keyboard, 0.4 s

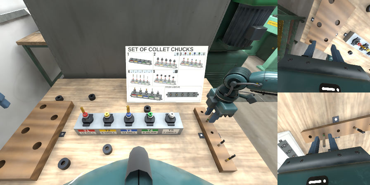R 317 437 300, 1 100 -1, 1 -1 -100, 30. L -442 275 226, 0 100 0, 95 0 30, 50. Base. Head 0 44. Camera 507, 0 69 72, 100 0 0

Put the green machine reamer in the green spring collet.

R> a1 x28
